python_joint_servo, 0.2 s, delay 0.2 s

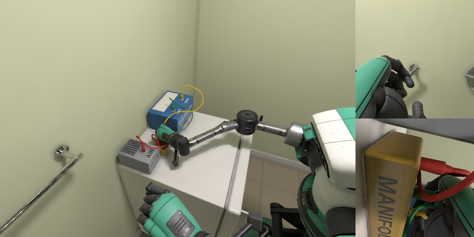R joints 101 19 -90 67 11 -85 25, 759 -213 901, 22 -87 -44, 97 17 15, 0, tips 9 37 104, 18 58 108, 6 47 62, -10 43 56, -22 42 51. L joints 104 81 -53 114 88 -46 15, 574 264 1144, 59 -27 -76, -69 32 -65, 14, tips 17 -27 107, 17 -67 108, 6 -43 74, -10 -41 66, -21 -39 60. Torso joints 127. Base. Camera 463 426 1553, 26 -73 -63, -95 -33 -1
right.servo_j([1.767, 0.338, -1.562, 1.170, 0.190, -1.488, 0.434])
right.gripper.move(0.000)
right.move_thumb(0.009, 0.037, 0.104)
right.move_index(0.018, 0.058, 0.108)
right.move_middle(0.006, 0.047, 0.062)
right.move_ring(-0.010, 0.043, 0.056)
right.move_little(-0.022, 0.042, 0.051)
left.servo_j([1.822, 1.415, -0.923, 1.986, 1.542, -0.799, 0.259])
left.gripper.move(0.014)
left.move_thumb(0.017, -0.027, 0.107)
left.move_index(0.017, -0.067, 0.108)
left.move_middle(0.006, -0.043, 0.074)
left.move_ring(-0.010, -0.041, 0.066)
left.move_little(-0.021, -0.039, 0.060)
torso.move(0.127)
base.move(0.000, 0.000, 0.000)

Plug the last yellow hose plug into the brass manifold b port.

right.servo_j([1.728, 0.347, -1.567, 1.190, 0.137, -1.471, 0.551])
right.move_thumb(0.021, 0.061, 0.088)
right.move_index(0.025, 0.032, 0.089)
right.move_middle(0.006, 0.045, 0.063)
right.move_ring(-0.010, 0.042, 0.056)
right.move_little(-0.021, 0.042, 0.051)
left.servo_j([1.824, 1.402, -0.924, 1.973, 1.538, -0.805, 0.256])
left.move_thumb(0.017, -0.026, 0.106)
left.move_little(-0.021, -0.039, 0.059)
torso.move(0.126)
